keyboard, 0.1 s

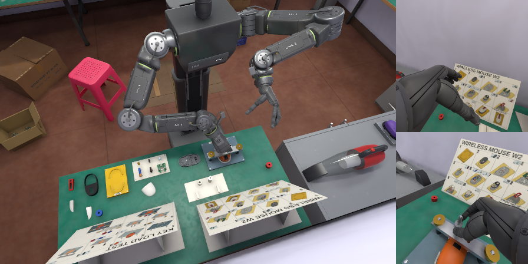R 148 922 454, 42 89 18, 40 -1 -92, 6, tips 14 25 104, 13 51 106, 5 38 53, -8 36 47, -18 35 43. L 224 657 436, -42 66 -62, -81 5 59, 81, tips 13 10 103, 18 -89 104, 3 -89 105, -11 -90 102, -24 -88 86. Base. Camera 1028, 0 87 50, 100 0 0

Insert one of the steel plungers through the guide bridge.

R> f2 x6
